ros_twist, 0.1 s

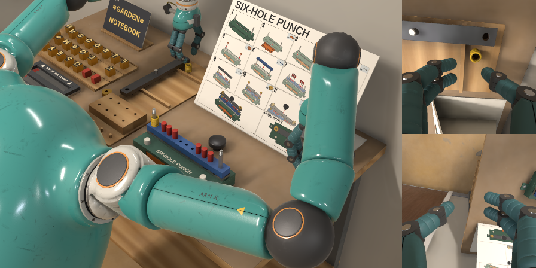R 382 -413 212, 0 0 -100, -25 97 0, 40, tips 0 -29 146, 12 28 146, -12 28 146. L 640 196 75, 0 0 -100, 100 5 0, 33, tips 0 25 146, 12 -24 146, -12 -24 146. Base. Camera -308 -796 909, 55 54 -64, 71 -71 1

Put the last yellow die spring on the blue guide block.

right_twist: {linear: {x: 0.000, y: 0.000, z: 0.000}, angular: {x: 0.00, y: 0.00, z: 0.00}}
right_gripper: {position: 0.040}
right_thumb: {thumb_x: 0.000, thumb_y: 0.000, thumb_z: 0.000}
right_index: {index_x: 0.000, index_y: 0.000, index_z: 0.000}
right_middle: {middle_x: 0.000, middle_y: 0.000, middle_z: 0.000}
left_twist: {linear: {x: 0.020, y: 0.015, z: -0.048}, angular: {x: -0.02, y: -0.05, z: 0.33}}
left_gripper: {position: 0.033}
left_thumb: {thumb_x: 0.000, thumb_y: 0.000, thumb_z: 0.000}
left_index: {index_x: 0.000, index_y: 0.000, index_z: 0.000}
left_middle: {middle_x: 0.000, middle_y: 0.000, middle_z: 0.000}
cmd_vel: {linear: {x: 0.000, y: 0.000}, angular: {z: 0.00}}
